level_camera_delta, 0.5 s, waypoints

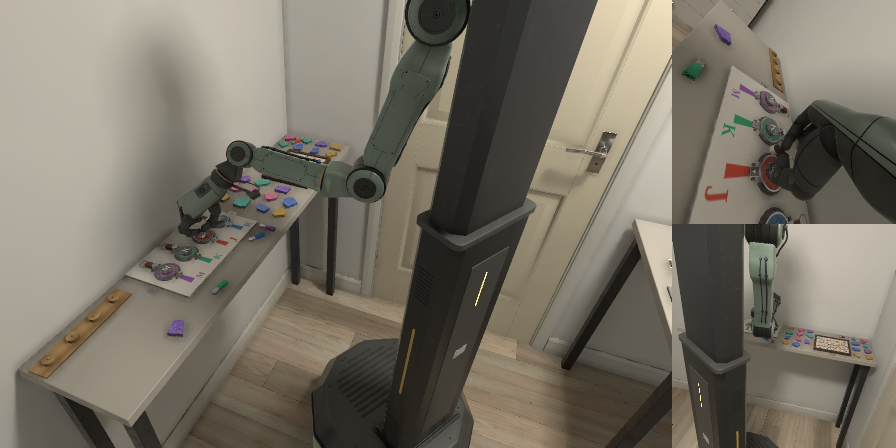R -367 745 930, -24 96 11, -75 -11 -65, 2, tips 22 40 129, 25 68 131, 8 54 77, -14 52 68. Base. Camera 787, 2 60 80, 100 -3 0

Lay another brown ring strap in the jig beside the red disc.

R457510534500450500498t502511495i502489494m500500500r500500500 B500500500
